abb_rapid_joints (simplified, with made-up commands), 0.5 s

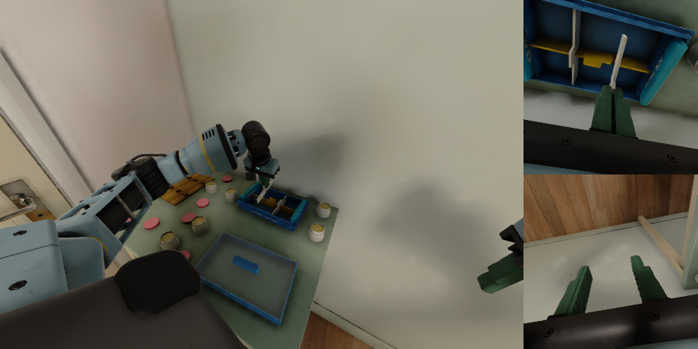R joints 125 33 -76 103 95 -102 57, 496 -128 542, 14 4 -99, -24 97 0, 50. L joints 98 58 -60 94 70 -92 41, 585 395 431, 29 5 -96, -17 99 0, 2. Torso joints 406. Base. Head 41 32. Camera 181 59 802, 64 56 -53, 66 -75 0
T_ROB_R: MoveAbsJ [125.4,32.8,-76.4,103.4,94.7,-101.6,57.4], v10, fine, tool0;
T_ROB_R: g_MoveTo 49.8;
T_ROB_L: MoveAbsJ [98.2,57.8,-60.0,94.0,69.7,-91.8,40.5], v10, fine, tool0;
T_ROB_L: g_MoveTo 1.7;
Set_torso [405.9];
Set_base [0.0,0.0,0.0];
Set_head [41.3,32.1];

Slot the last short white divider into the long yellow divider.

T_ROB_R: MoveAbsJ [125.4,32.8,-76.4,103.5,94.7,-101.6,57.4], v10, fine, tool0;
T_ROB_L: MoveAbsJ [100.3,51.6,-61.3,81.3,74.1,-99.3,34.7], v150, fine, tool0;
T_ROB_L: g_MoveTo 0.0;
Set_base [0.1,0.0,0.0];
